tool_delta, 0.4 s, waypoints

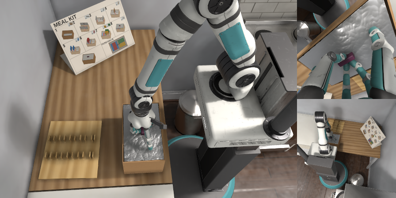R 3 948 487, 3 100 2, -100 3 -7, 11, tips 0 -14 147, 89 -29 145, 8 11 146, -8 11 147, -90 -29 145. Base. Camera 1112, 3 83 56, 100 -3 0

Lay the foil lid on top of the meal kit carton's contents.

R500500503499501500501t500499500i500500500m501500500r499501500l500500500 B500500500
